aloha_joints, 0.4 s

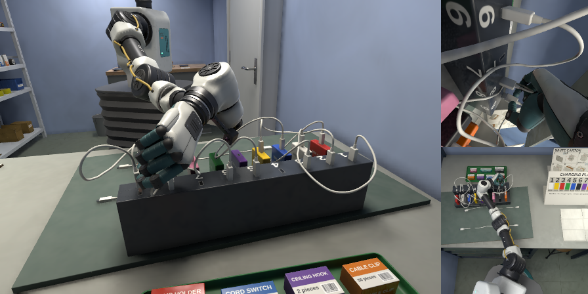R joints 50 39 37 -39 -80 7, 385 -753 153, -76 -44 -47, 54 -84 -9, 4, tips 19 33 108, 18 58 109, 6 45 63, -11 43 56, -22 42 51. Torso joints 335. Base. Camera 612 -1054 347, -25 89 -39, 96 27 -2
[0.873, 0.688, 0.643, -0.676, -1.388, 0.124, 0.04, 0.019, 0.033, 0.108, 0.018, 0.058, 0.109, 0.006, 0.045, 0.063, -0.011, 0.043, 0.056, -0.022, 0.042, 0.051, 0.335, 0.000, 0.000, 0.000]

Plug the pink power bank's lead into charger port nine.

[0.867, 0.687, 0.638, -0.675, -1.381, 0.132, 0.00, 0.022, 0.059, 0.089, 0.024, 0.035, 0.091, 0.006, 0.045, 0.063, -0.011, 0.043, 0.057, -0.021, 0.041, 0.051, 0.335, 0.000, 0.000, 0.000]
